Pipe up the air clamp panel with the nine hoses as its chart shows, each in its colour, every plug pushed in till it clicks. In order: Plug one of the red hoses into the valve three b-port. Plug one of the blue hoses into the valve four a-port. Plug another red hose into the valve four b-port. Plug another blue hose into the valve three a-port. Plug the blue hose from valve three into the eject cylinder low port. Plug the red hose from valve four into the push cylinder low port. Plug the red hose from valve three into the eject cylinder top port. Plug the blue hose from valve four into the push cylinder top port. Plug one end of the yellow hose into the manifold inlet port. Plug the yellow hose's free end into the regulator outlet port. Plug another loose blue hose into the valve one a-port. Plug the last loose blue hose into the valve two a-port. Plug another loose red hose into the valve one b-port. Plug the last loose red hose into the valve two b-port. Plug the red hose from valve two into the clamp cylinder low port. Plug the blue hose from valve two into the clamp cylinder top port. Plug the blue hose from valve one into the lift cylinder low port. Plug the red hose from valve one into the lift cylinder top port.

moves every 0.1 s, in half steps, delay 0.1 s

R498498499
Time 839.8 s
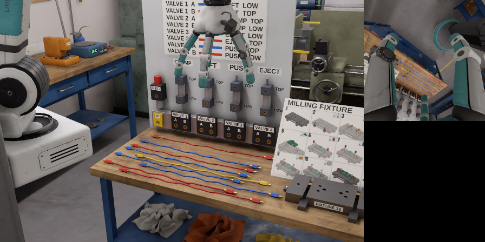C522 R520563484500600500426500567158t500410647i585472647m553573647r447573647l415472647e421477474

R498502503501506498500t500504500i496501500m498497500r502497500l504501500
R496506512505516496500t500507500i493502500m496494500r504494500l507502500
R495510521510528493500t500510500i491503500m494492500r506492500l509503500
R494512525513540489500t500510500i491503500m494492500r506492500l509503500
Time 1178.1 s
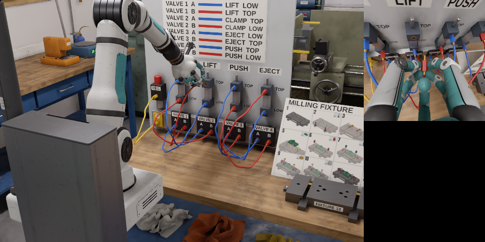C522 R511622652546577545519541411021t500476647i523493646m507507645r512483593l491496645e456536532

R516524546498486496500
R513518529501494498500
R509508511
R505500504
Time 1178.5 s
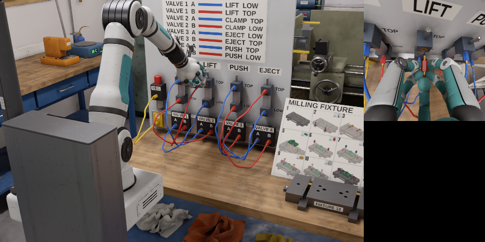C522 R513627663544576548531537413021t500476647i523493646m507507645r512483593l491496645e459541541

R503496500500500500500
hold
hold
hold
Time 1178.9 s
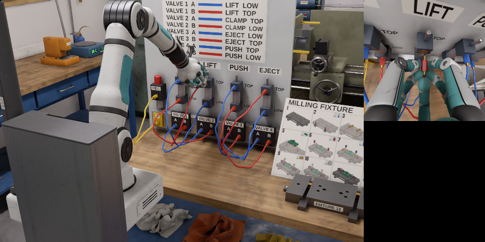C522 R514627664544576548531537413021t500476647i523493646m507507645r512483593l491496645e460541542

R504498505
R507498515
R508502513
R506504505
R504502498
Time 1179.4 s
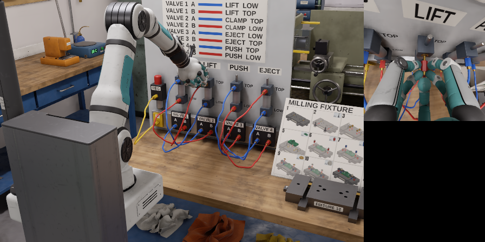C522 R515628666544576548531537413021t500476647i523493646m507507645r512483593l491496645e461543545

R502502497
R503500500
R503498502
R503496502
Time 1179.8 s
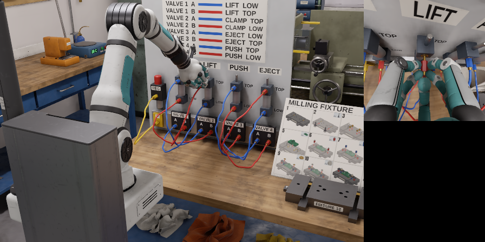C522 R516629666544576548531537413021t500476647i523493646m507507645r512483593l491496645e461543545

R503496502
R504498501
hold
R503498500
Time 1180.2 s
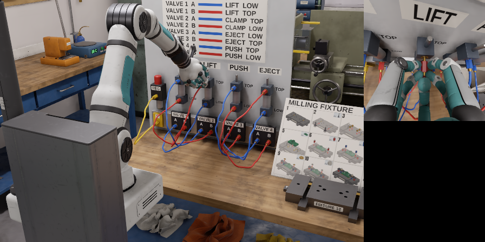C522 R516628667544576548531537413021t500476647i523493646m506509645r512483593l490497645e461543546

hold
R502496501
R504496505
R506496512
R509494514
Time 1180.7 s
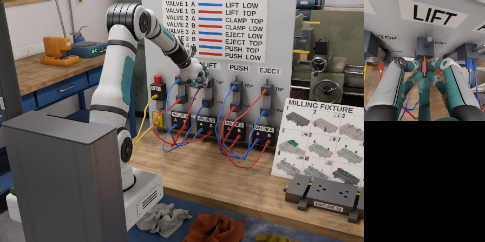C522 R516628668544576548531537413021t500476647i523493646m505509645r512483593l489498645e461544546

R509492514
R509492514
R508492516l513502493
R508494516m497487493
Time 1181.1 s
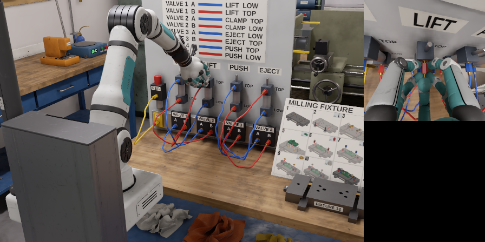C522 R517627670544576547531537412023t500476647i523493646m503512645r512483593l487501646e462545548

R508494513l514500493
R508496513m497486493l514501493
R507496510m496487493
hold
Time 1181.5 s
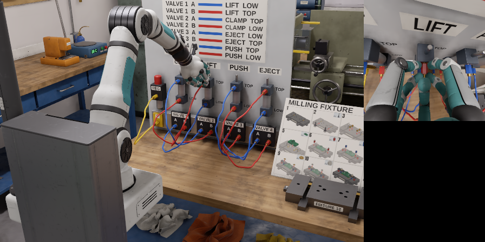C522 R517627671544577547531537412022t500477646i523493646m503513645r512483593l487502646e462546549

hold
R503500500
R500504493
R498506489
R497504488m493490493l511504493
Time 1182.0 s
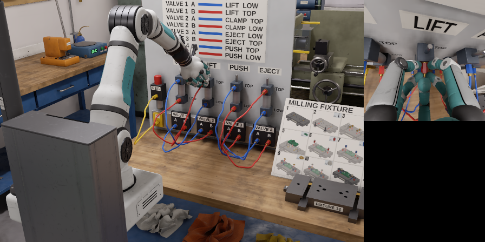C522 R517628670544576548531537412022t500476647i523493646m505511645r512483593l488500646e462545548

Rm492492494l509507494
Rm491494494
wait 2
Rm505506500l492497500
hold
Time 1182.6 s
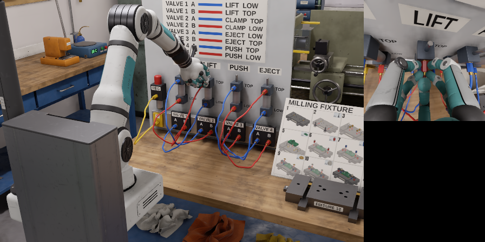C522 R517628669544576548531538413022t500476647i523493646m506509645r512483593l490497645e462544547

Rm505507500
R501498496m502503501l497499501
Rm499499501l501500501
Rm497497501l503501501
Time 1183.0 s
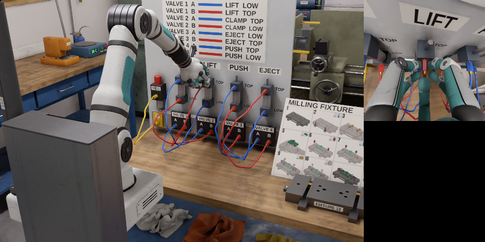C522 R516628669544576548531537413027t500476647i523493646m511515645r512483593l483495645e462544547

hold
Rm498498501
hold
Rl501500500
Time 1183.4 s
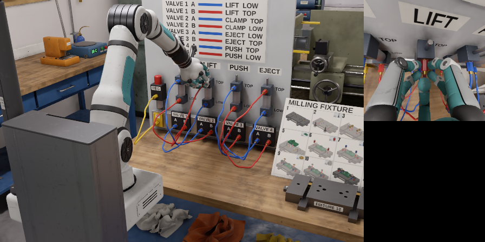C522 R517629669544576548531537413024t500476647i523493646m509512647r512483593l486496646e462544547

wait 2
R498490493
R493482490
R486468485
R481454476
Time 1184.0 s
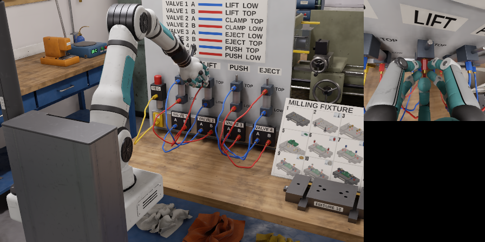C522 R516627668544576548531537413024t500476647i523493646m508512647r512483593l486496646e461543546

R473444453
R466438428
R457438409
R453444399
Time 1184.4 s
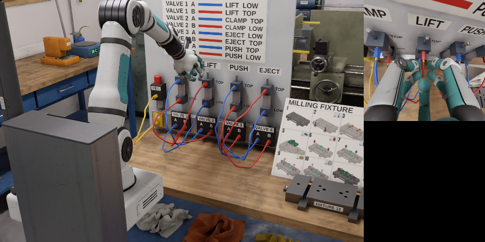C522 R510616659544576548531538413024t500476647i523493646m508512647r512483593l486496646e457537535

R450450392
R450456392
R453462399
R457468409
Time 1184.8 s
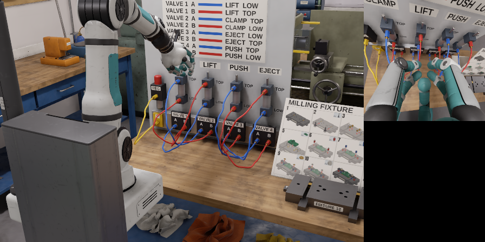C522 R500606637544575549532538413024t500476647i523493646m508512647r512483593l486496646e450530511

R468476429
R479484450
R492492474
hold
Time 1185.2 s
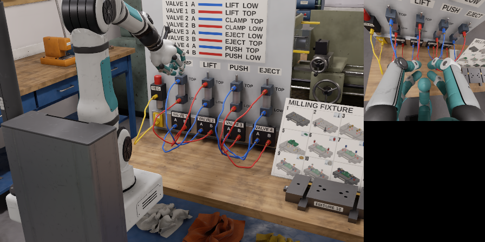C522 R492600622544576549532538413024t500476647i523493646m508512647r512483593l486496646e446529494

hold
hold
hold
hold
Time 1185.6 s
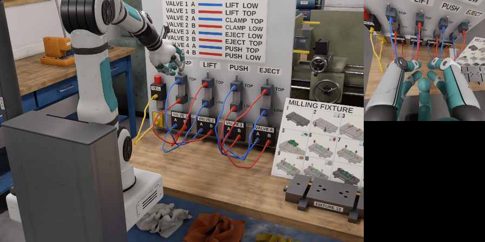C522 R492600621544576548531537413024t500476647i523493646m508512647r512483593l486496646e446529494

Rm506508500r479529549l490497500
Rt500496500i504498501m508511500r472538553l487496500
Rt500493500i507497501m509512500r473538541l485495500
Rt500490500i510496500m509512500r482525514l486495500
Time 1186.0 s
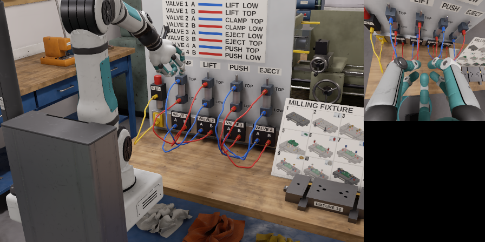C522 R492600621544576548531537413023t500473647i525492647m513519647r494508639l478493646e446529494

Rt500489500i511496500m508511500r487517504l487496500
Rt500489500i511496500m508510500r489514502l488496500
Rt500489500i511496500m507510500r490513501l488496500
Rt500489500i511497500m507510500r492512501l489496501
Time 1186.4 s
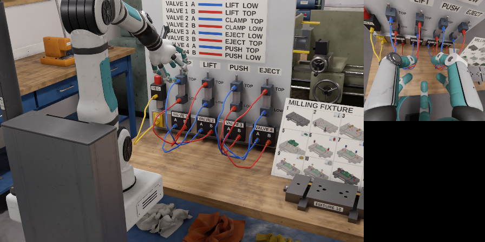C522 R492600621544576548531537413062t500460647i537488647m523532647r478530646l463488646e446529494

Rt500489500i512497500m507510500r493511500l489496500
Rt500489500i512497500m507510500r493510500l489496500
Rt500489500i512496500m507509500r493510500l489496500
Rt500489500i511496500m507509500r493509500l489497500
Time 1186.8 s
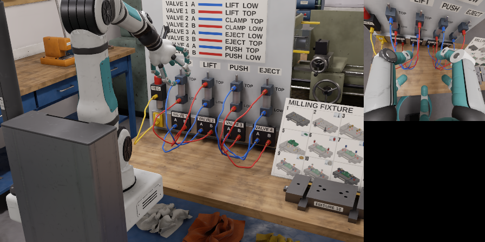C522 R492600621544576548531537413091t500446647i551484647m531543647r469543647l450483647e446529494

Rt500489500i511496500m507509500r493509500l488497500
Rt500489500i511496500m507510500r493509500l488497500
Rt500488500i511496500m507510500r493510500l489496500
Rt500489500i511496500m507510500r493510500l489496500
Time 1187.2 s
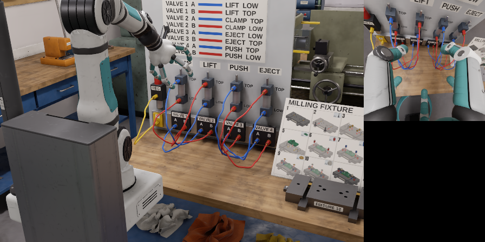C522 R492600621544576548531537413119t500432647i564479647m539554647r461554647l436479647e446529494

Rt500489500i511497500m507509500r493510500l489496500
Rt500489499i511497499m507509499r493509499l489496499
Rt500489499i511497499m507509499r493509499l489497499
Rt500492500i510497499m506508499r495507499l492497500
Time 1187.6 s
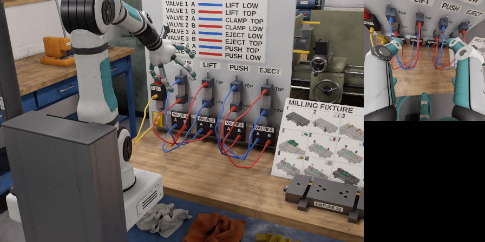C522 R492600621544576548531537413148t500418647i577475647m548566647r452566647l422475647e446529494

Rt500496501i506498500r496505500l494498500
hold
Rt500498499
Rt500498499
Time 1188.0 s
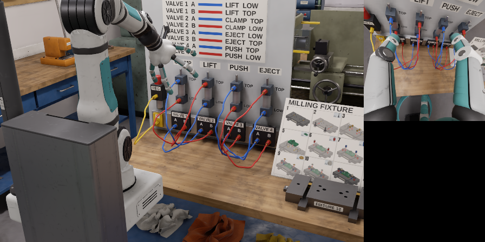C522 R492600621544576548531537413158t500412647i586472646m553573646r447573646l415472646e446529494

hold
Rm500500501
done
